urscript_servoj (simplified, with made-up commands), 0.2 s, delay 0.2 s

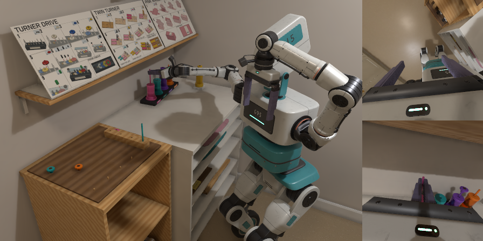R joints 93 117 -85 109 22 -57 -108, 342 -805 206, 48 -85 -22, -87 -49 0, 6. L joints 162 29 -107 91 -28 110 -117, 275 134 351, 0 0 -100, 0 -100 0, 128. Torso joints 245. Base. Camera 1007 942 876, -40 -78 -48, -89 45 0
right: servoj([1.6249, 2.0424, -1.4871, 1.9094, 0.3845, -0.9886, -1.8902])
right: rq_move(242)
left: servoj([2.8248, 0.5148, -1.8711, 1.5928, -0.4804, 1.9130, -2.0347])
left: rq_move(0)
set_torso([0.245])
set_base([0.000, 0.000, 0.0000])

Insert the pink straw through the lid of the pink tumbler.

right: servoj([1.6352, 2.0515, -1.6607, 1.9140, 0.2262, -0.9388, -1.7146])
right: rq_move(255)
